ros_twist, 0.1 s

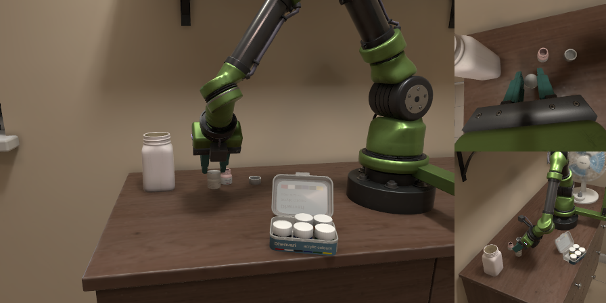R 367 -90 67, 0 -64 -77, -100 -1 0, 29. Camera 440 624 278, -14 -96 -24, -99 15 -1

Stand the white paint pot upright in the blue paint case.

twist: {linear: {x: -0.024, y: 0.052, z: 0.039}, angular: {x: 0.00, y: -0.01, z: -0.67}}
gripper: {position: 0.024}
